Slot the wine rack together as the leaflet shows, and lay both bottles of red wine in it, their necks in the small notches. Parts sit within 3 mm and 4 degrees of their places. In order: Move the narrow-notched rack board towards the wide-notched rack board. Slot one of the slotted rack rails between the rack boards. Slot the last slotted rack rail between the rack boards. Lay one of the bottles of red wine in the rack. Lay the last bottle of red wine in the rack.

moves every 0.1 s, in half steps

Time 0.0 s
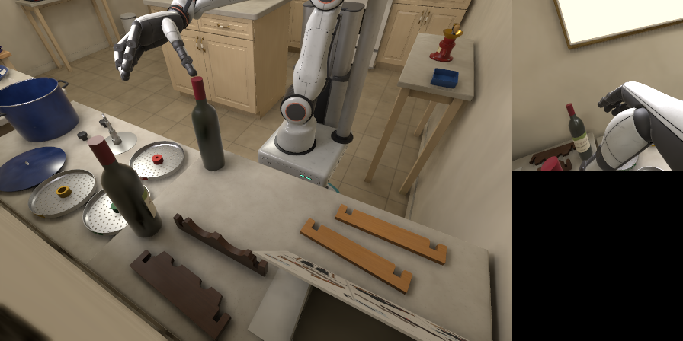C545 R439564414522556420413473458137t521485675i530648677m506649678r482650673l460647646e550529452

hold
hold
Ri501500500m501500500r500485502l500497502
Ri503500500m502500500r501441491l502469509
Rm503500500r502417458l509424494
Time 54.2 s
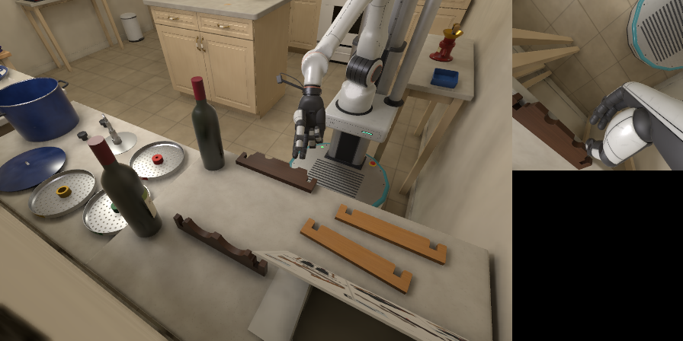C545 R535639415480527406511596526030t521541676i534592678m509592677r486557593l470555584e614528520

R451516503476498511500t500499501i500501501m500501501r500500501l500500501
R453512501476498509500i500501500
R454510500475496510500m500501500
R459506497475496510500
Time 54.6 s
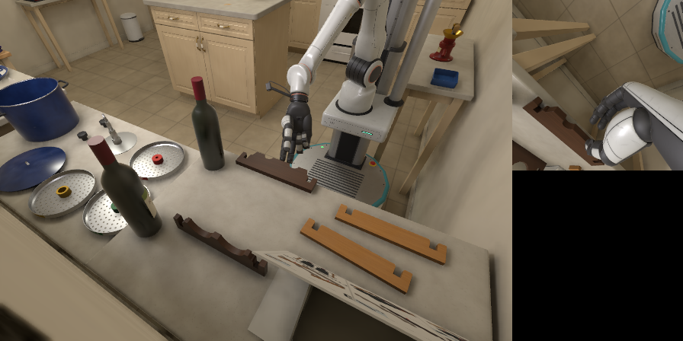C545 R525641415482508402503600508031t521540677i534592678m509593678r486557594l469555585e604529513

R471502492481498508500
R484500492488500507500
R495498497
hold
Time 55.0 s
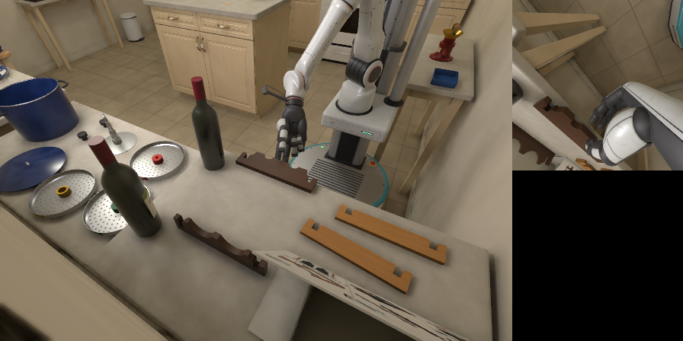C545 R521640413482500402500600500031t521540677i534592678m509593678r486557594l469555585e598530510

hold
R500500500
R498500491499500498500
R493502472
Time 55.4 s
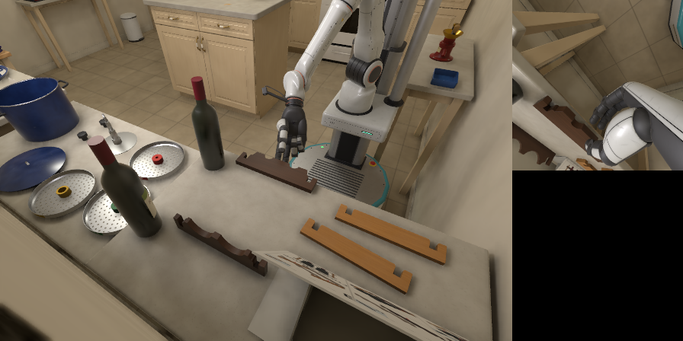C545 R521641412482500402500600500031t521540677i534592678m509593678r486557594l469555585e598530510

R488502459
R488500459
R489498470
R497498487
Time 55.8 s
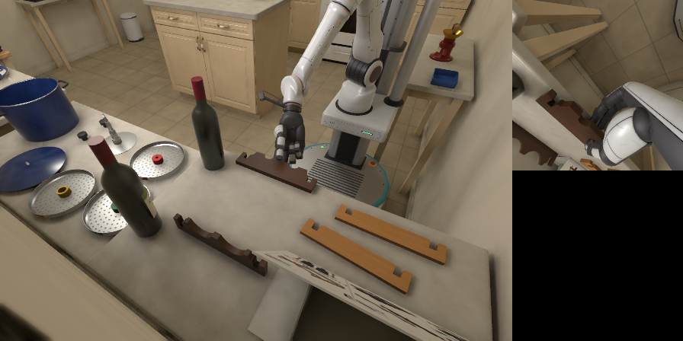C545 R519641404482500402500600500030t521540677i533591677m509593678r486557594l469555585e594532506

Rt500503500i500500501m500498500
Rt500509500i500494501m500492500
Rt500513500i500489500m500488500
R499496496t500502499i500498499m500499499
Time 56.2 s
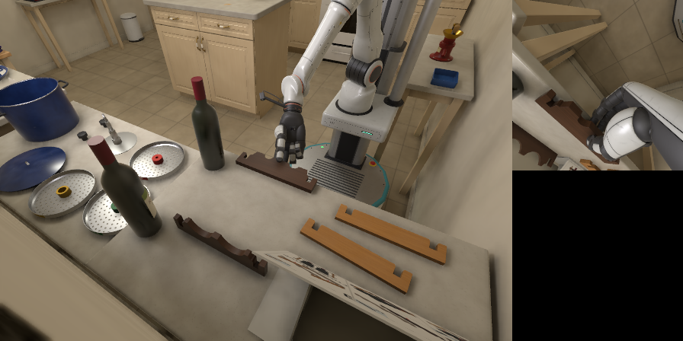C545 R519641404482501402501600500014t521550677i533585678m509584678r486557594l469555585e594532506

Rt501506498i500497499m500498499r500500498l501500498
Rt501513495i499495498m500495497r500500496l501501496
Rt502518494i499491497m499491496r500500496
Rr500500496l501501496
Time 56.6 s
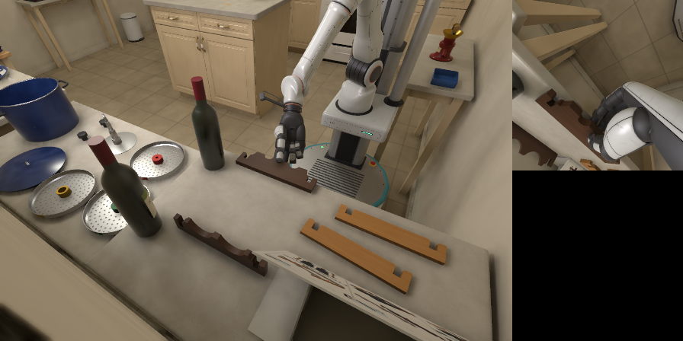C545 R519641404482500402501600500011t522552675i533585677m509585677r486557590l470556581e594532506

Rr500500496l501501496
Rm500492497r500500496
Rr500501496l500501497
R499494498t502517494i498490497m500491496r500501496l500501497
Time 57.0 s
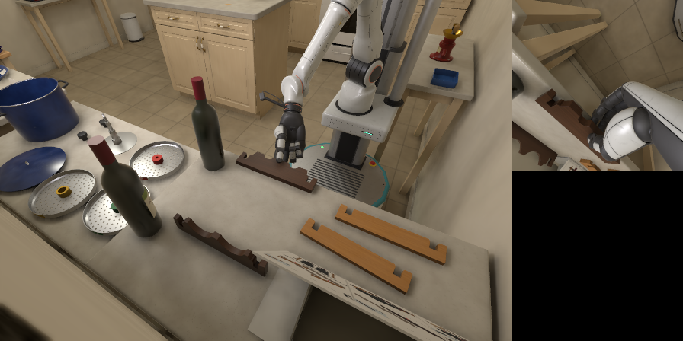C545 R519641404482500402500600500011t522553675i533585677m509585677r486558585l470558576e594532506

R499484498t502522492i498488496m499489495r499501496l500501497
R499472498t502523492m499488495r499501497l500501497
R499468498i498487496r499502497
R499474498l500501498
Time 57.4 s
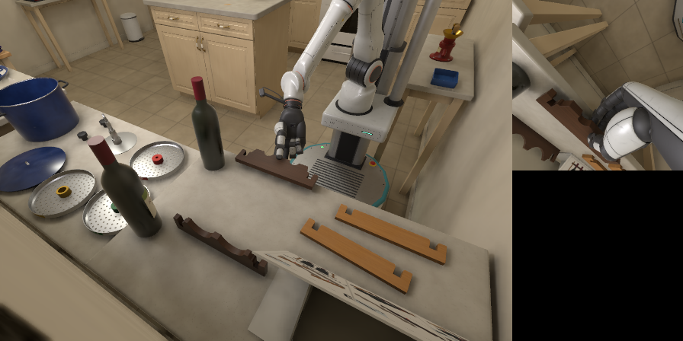C545 R519637404482500402500600500011t522553675i533585677m509585677r486559580l469559573e596531507

R500484500t502520492i498488496m499489495r500502498
R500492503
Rt502523491i498487495m500488495r500502499
hold
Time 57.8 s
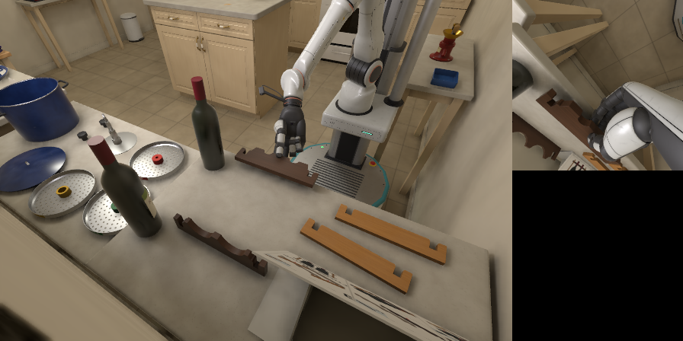C545 R519635404482500402500600500010t522553675i533584677m509584677r486561579l469560572e597531508

hold
hold
R503498500
hold
hold
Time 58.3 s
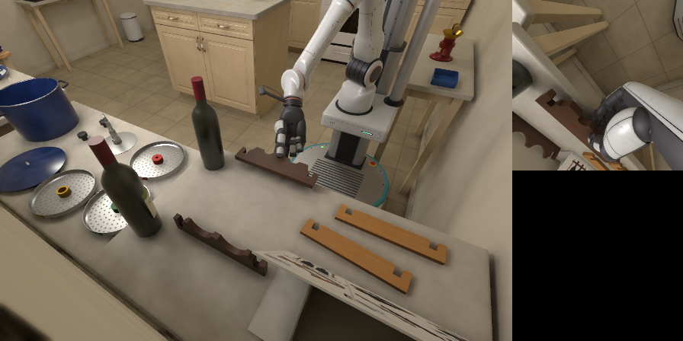C545 R519636404482500402500600500010t522553675i533584677m510584677r486561579l469560572e597530508

R500496500
hold
hold
R504472502
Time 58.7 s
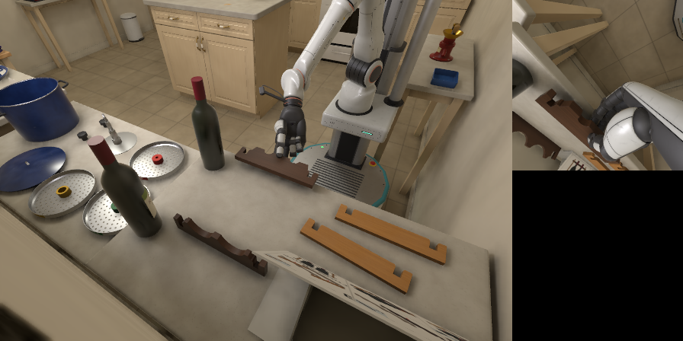C545 R519635404482500402501600500010t522553675i533584677m510584677r486561579l469560572e598530508

R508448501500498503500
R510440500505488509500
R508448497511478517500
R505456496513474523500
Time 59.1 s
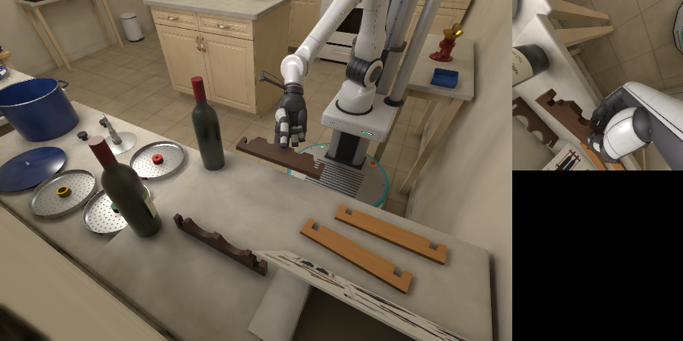C545 R521623403493504400491599505010t522553675i533584677m510584677r486561579l469560572e604529513

R506462495511474524500
R506466495511474524500
R505466493513474523500
R501468492513474523500
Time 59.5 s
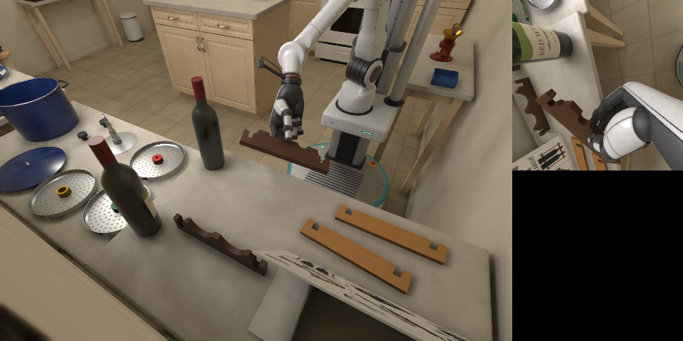C545 R523618402509513401475596511010t522553675i533584677m510584677r486561579l469560572e606529514

R503472490512472521500
R503476490512474521500
R500474490511474524500
R499474488511474524500
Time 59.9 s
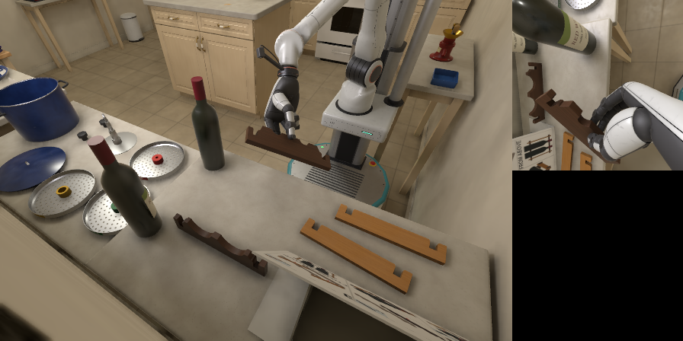C545 R524613400527527408454588513010t522553675i533584677m510584677r486561579l469560572e605529513

R499478488510474523500
R499480488512474521500
R497480487512474521500
R496478485511474524500
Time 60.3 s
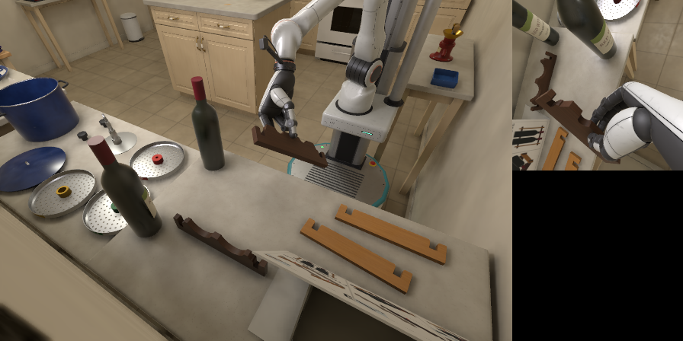C545 R524609397539541418438578510010t522553675i533584677m510584677r486561579l469560572e603529511

R496480485511474524500
R496482485512476521500
R495484484512476521500
R495484484510474523500
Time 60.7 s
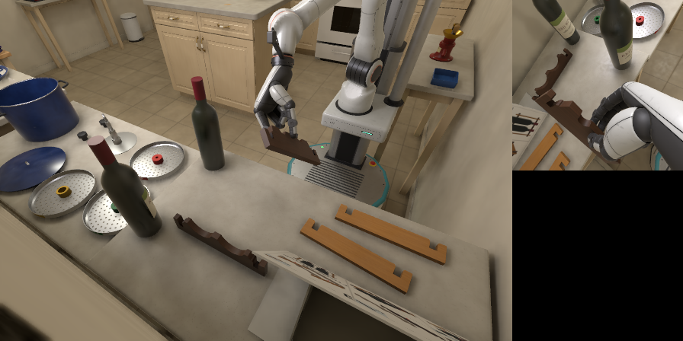C545 R523607395546556431424565503010t522553675i533584677m510584677r486561579l469560572e600530507

R493486485510474523500
R492486483512476521500
R492488483513476523500
R492488483511474524500
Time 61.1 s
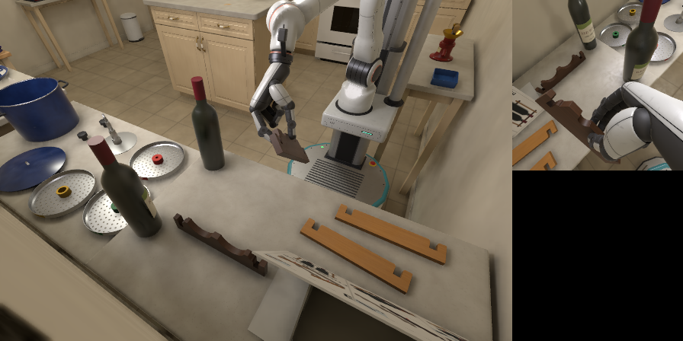C545 R521605392547570447415552493010t522553675i533584677m510584677r486561579l469560572e597532503

R492490483510474523500
R491490482510474523500
R491492482512476521500
R490492480513476523500
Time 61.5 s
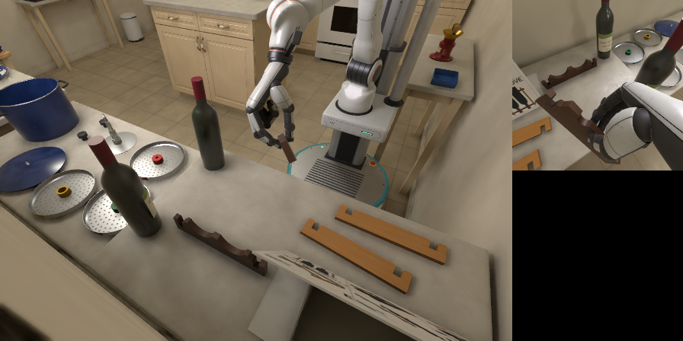C545 R519605388543582463410538480010t522553675i533584677m510584677r486561579l469560572e594533498

R488494481511474524500
R490494480510474523500
R489496483512476521500
R488498481512476521500
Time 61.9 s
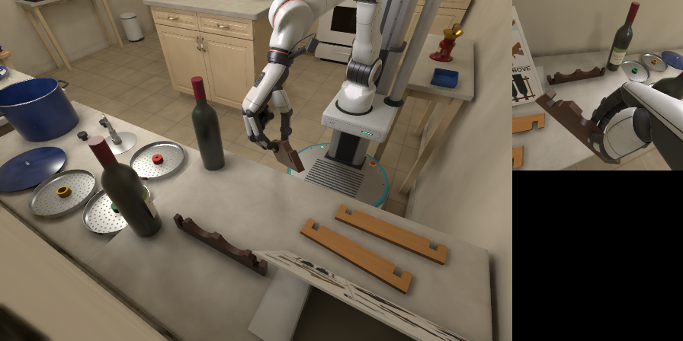C545 R515605385534592480410526464010t522553675i533584677m510584677r486561579l469560572e591536493

R487500480511474524500
R485500481511474524500
R488502481510474523500
R486506483512476521500
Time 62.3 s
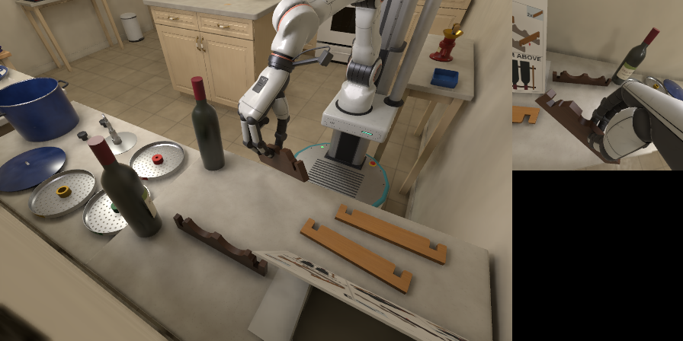C545 R512606381522597493415516450010t522553675i533584677m510584677r486561579l469560572e589538488

R486508483513476523500
R487508480511474524500
R486510483510474523500t502522492m498488495
R486514483510474523500
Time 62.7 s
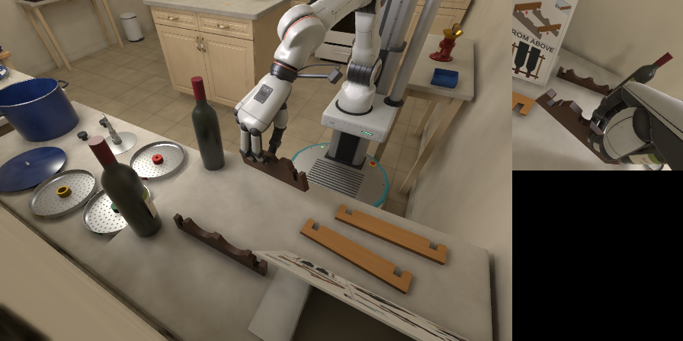C545 R507609377503600507426507434010t522553675i533584677m509584677r486561579l469560572e588541483

R485518484510474523500
R486522486513474523500
R487524487512476521500
R495516491506486513500
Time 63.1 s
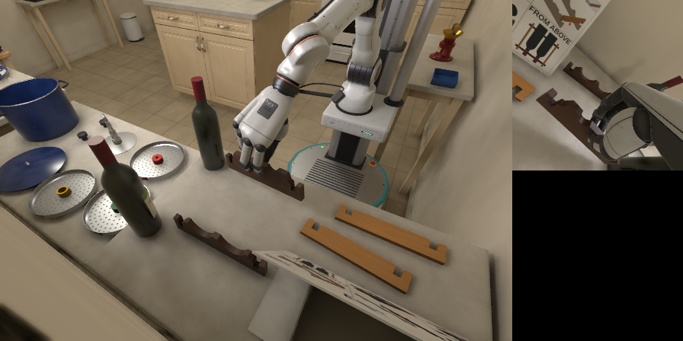C545 R503615374486598515438503421010t522553675i533584677m508584677r486561579l469560572e588542480

hold
hold
hold
R500498503500500500500
hold
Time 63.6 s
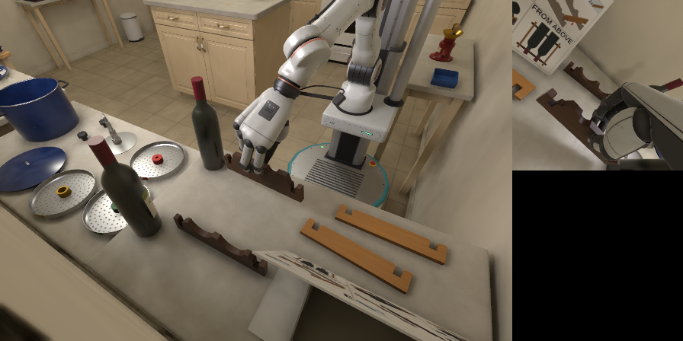C545 R503615374485598515439502421010t522553675i533584677m508584677r486561579l469560572e588542480

R498506501504494505500
R496522495507484512500
R497532492508482517500
R499530496508486514500
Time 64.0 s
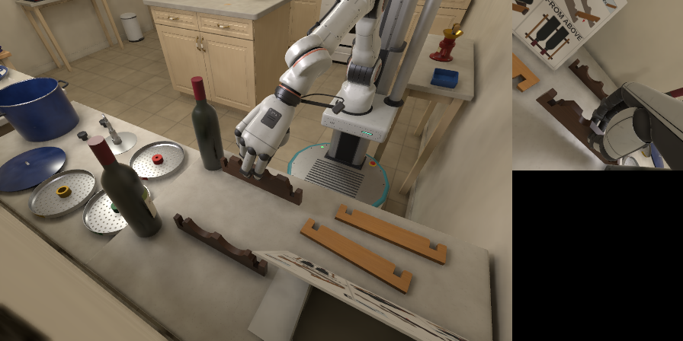C545 R502619373476596517446502416010t522553675i533584677m508584677r486561579l469560572e588543479

R503518500505490509500
R501506502
hold
hold
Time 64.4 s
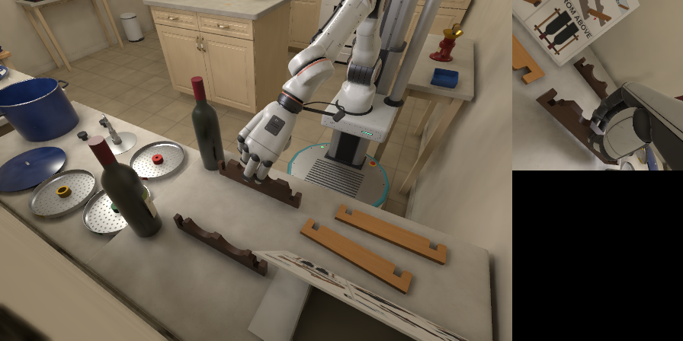C545 R502622373471594518450502414010t522553675i533584677m508584677r486561579l469560572e588543479

hold
R506508501502498499500
R510520503
R508526501502498499500
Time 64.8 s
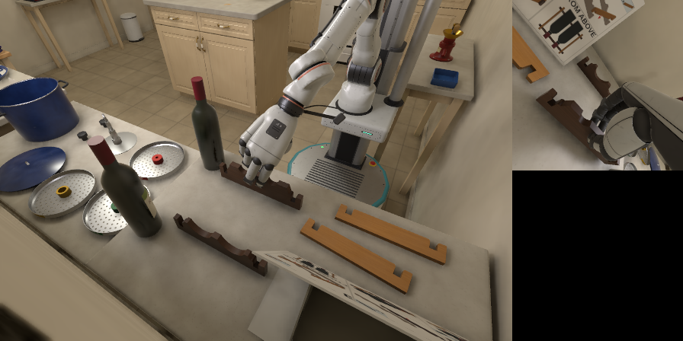C545 R503624373472594519450503413010t522553675i533584677m508584677r486561579l469560572e588543478

R504520502t501517494i499490497m500492496
R501512502t500506498i500497499m500497499
Rt500499500i500501500m500501500
Rt500499500
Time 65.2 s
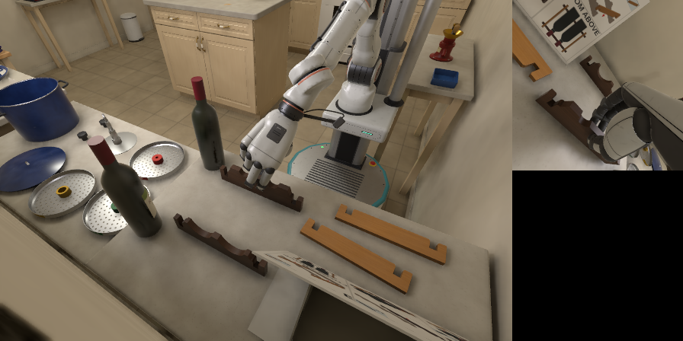C545 R503627373472594519451503413014t521551676i533585677m508585677r486561579l469560572e588543478

Rt500499500i500502500m500502500
Rt500498500i500503500m500502500
Rt500497500i500504500m500503500
Ri500502500
Rt500496500m500502500r500499502l500499502
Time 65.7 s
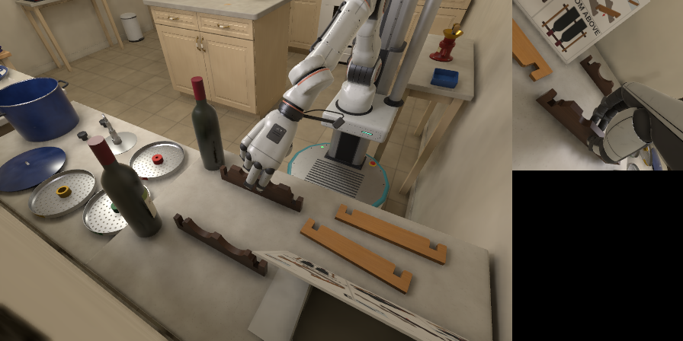C545 R503627373472594519451503413020t521547676i533589677m508588677r486561579l469560572e588543478

Rt500496501r500497509l501497508
Ri500501501m500501501r500498506l501498505
Rt500498501m501501501r500496506l501498507
Rr500497505l501499506
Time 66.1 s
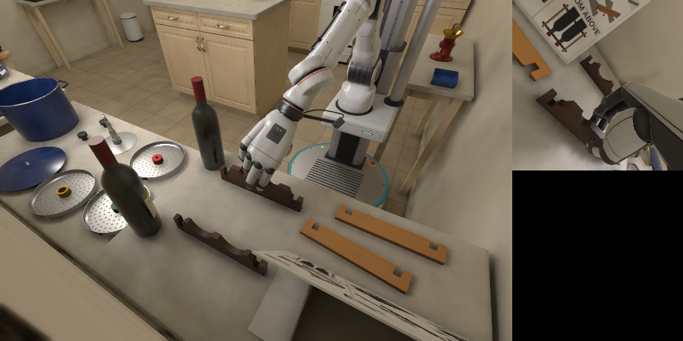C545 R503627373472594519451503413026t521543677i533590678m509590678r486558587l469557579e588543478

hold
Rr500500503
R500494503t501499500r500501502l500500501
R500474503r500501502
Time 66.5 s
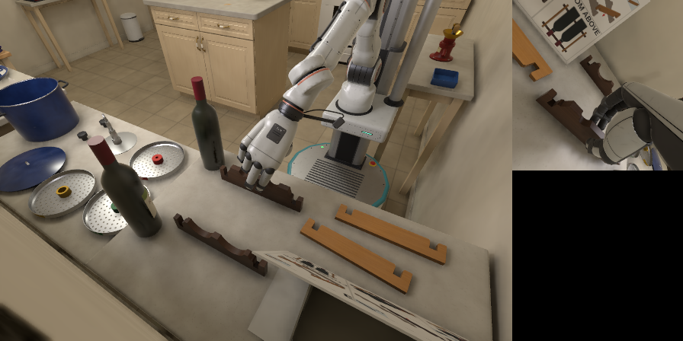C545 R503627373472594519451503413026t521543677i533590678m509590678r486556592l470556584e588543478

R507452502r500501502
R537442504
R569444507
R579446517
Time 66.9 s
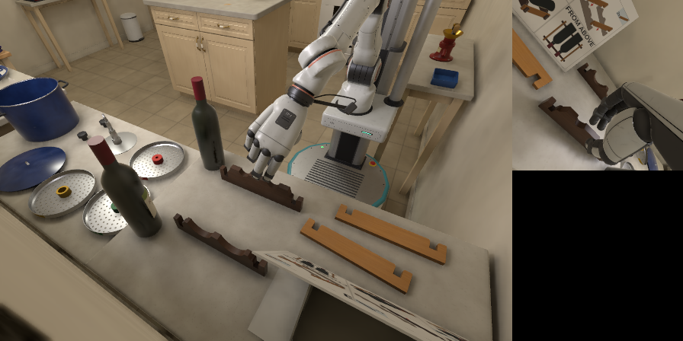C545 R510616373472594518451502413027t522542677i533590678m509590678r486557594l469556584e593540482

R572450527
R557466527
R539484520
R520496512
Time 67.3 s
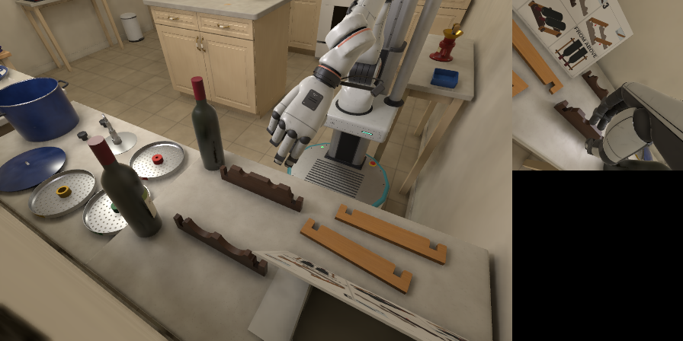C545 R522609378471594518451502413027t522542677i533590678m509590678r486557594l469556584e600535490

hold
hold
hold
B503500500
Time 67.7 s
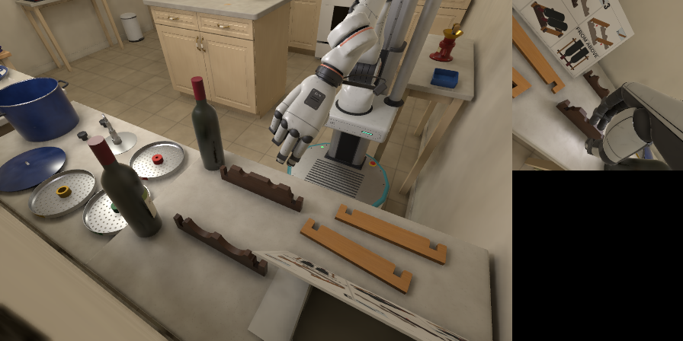C545 R524609378472594519451503413027t522542677i533590678m509590678r486557594l469556584e600534490

B511500500
B523500500
B535499500
B545499500
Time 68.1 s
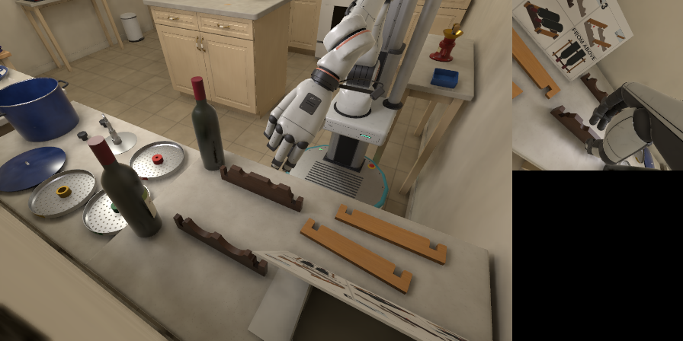C545 R519608371472594519451502413027t522542677i533590678m509590678r486557594l469556584e595534483

B553499501
B559499501
B563499500
B565499500
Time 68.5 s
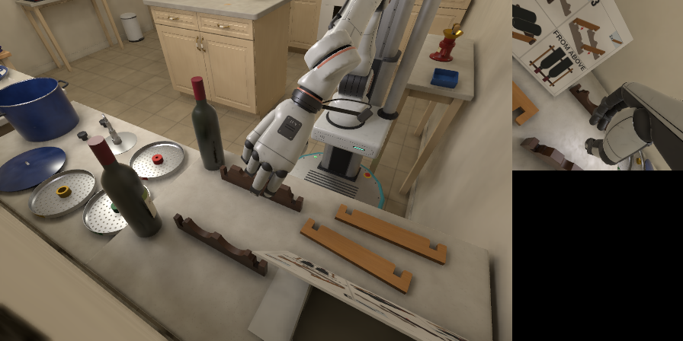C545 R506609350472594519451503413027t522542677i533590678m509590678r486557594l469556584e582534461

B564499500
B561499501
B556499501
B548499500
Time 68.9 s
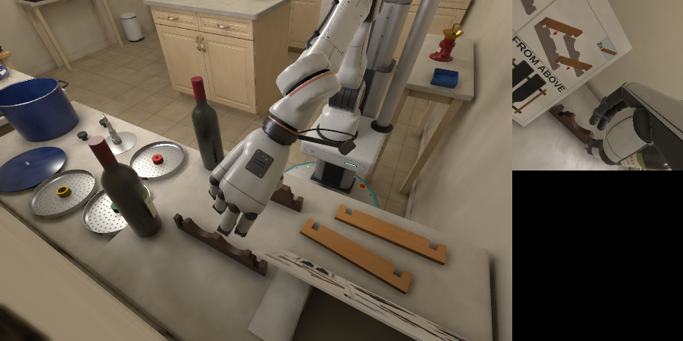C545 R492609327472594519451503413027t522542677i533590678m509590678r486557594l469556584e568534439

B538499500
B527499500
B516500500
hold
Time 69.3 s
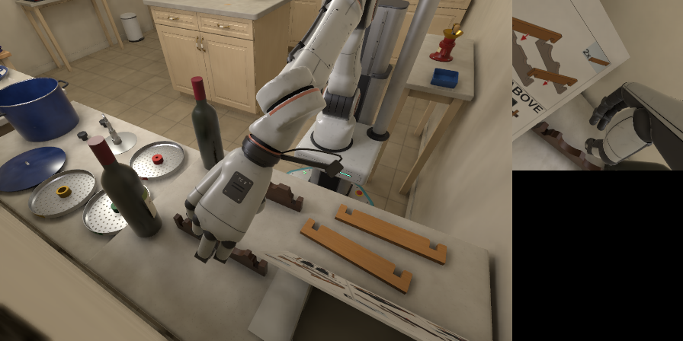C545 R485609316472594519451503413027t522542677i533590678m509590678r486557594l469556584e561534428

hold
hold
hold
hold
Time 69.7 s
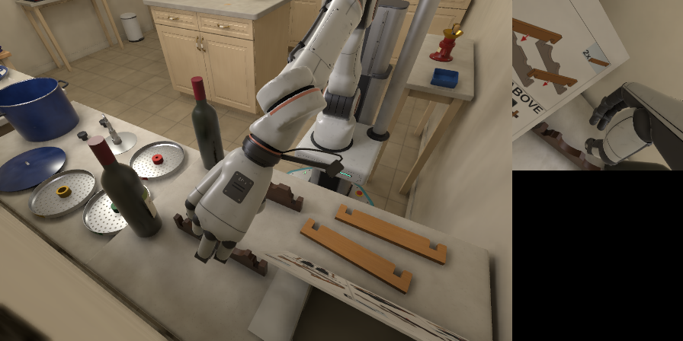C545 R485609316472594519451503413027t522542677i533590678m509590678r486557594l469556584e561534428

hold
hold
R502474503t500497500i500504500m500504500
R505448503t500491500i500510500m500510500
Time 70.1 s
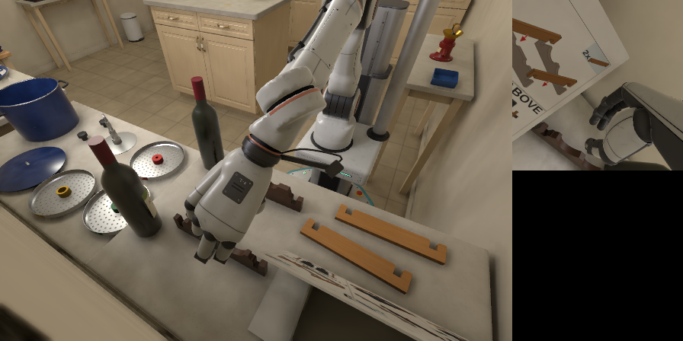C545 R485607316472594519451503413029t522541677i533591678m509591678r486557594l469556584e561534428

R514418505t500486500i500514500m500514500
R528408506t500486500i500514500m500514500
R553414509496502495500
R574434513493504491500
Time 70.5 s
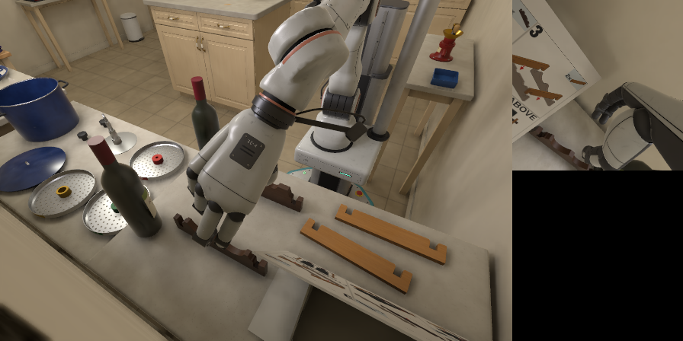C545 R492589317473595518451502413062t521526677i533608678m509608678r486557594l469556584e564533431

R591462515493506488500
R601488515492506486500
R604508516490506485500
R602520517490506485500
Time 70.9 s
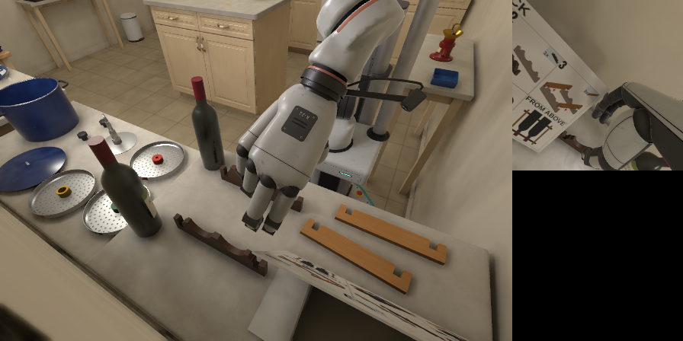C545 R510585319481597512448501415064t521524677i533609678m509609678r486557594l469556584e571530441

R599530516490506485500
R601538515490506485500
R595544515492504486500
R592552514493504488500
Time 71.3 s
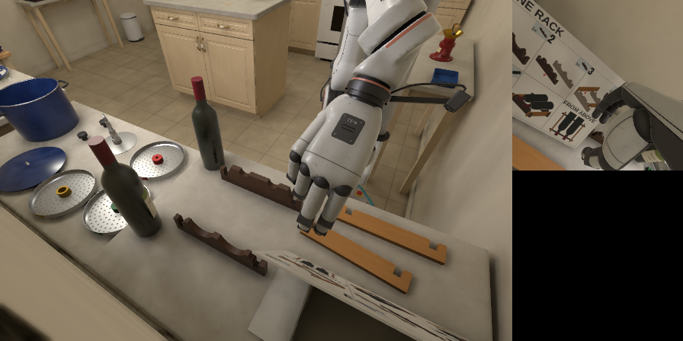C545 R535593322492600505444499417064t521524677i533609678m509609678r486557594l469556584e575528451

R587560514493504488500
R578570512493504488500
R564582511495502491500
R552590508498502494500
